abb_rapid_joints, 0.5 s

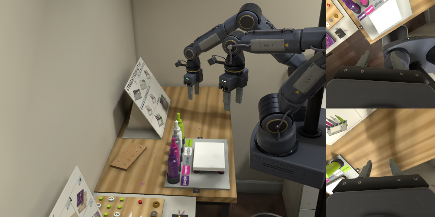R joints -36 55 -38 81 13 55 3, 542 -100 141, -1 0 -100, 0 -100 0, 52. L joints 23 -33 24 128 -8 82 -13, 202 241 332, 0 0 -100, -20 -98 0, 60. Torso joints 577. Base. Camera -229 1335 951, 49 -73 -48, -85 -53 -6
T_ROB_R: MoveAbsJ [-35.8,55.4,-37.7,80.8,13.0,55.3,3.1], vmax, fine, tool0;
T_ROB_R: g_MoveTo 52.0;
T_ROB_L: MoveAbsJ [23.1,-32.6,23.8,127.6,-7.5,82.0,-13.5], vmax, fine, tool0;
T_ROB_L: g_MoveTo 60.4;
Set_torso [576.5];
Set_base [0.0,0.0,0.0];

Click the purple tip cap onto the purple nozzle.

Stop;
